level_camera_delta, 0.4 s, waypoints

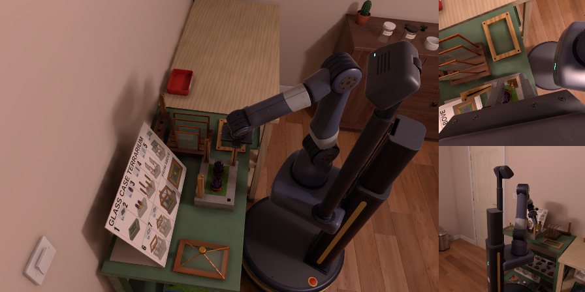R 112 959 819, 5 91 40, 99 0 -11, 35. Base. Camera 1143, 4 77 64, 100 -5 0

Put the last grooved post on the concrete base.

R458444537501478500500 B500500500
